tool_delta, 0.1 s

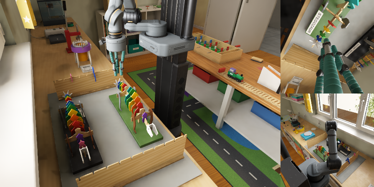R -123 492 939, 0 100 0, 27 0 -96, 20. Base. Camera 710, 0 56 83, 100 0 0

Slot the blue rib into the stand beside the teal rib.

R474465499500500530500 B500500500
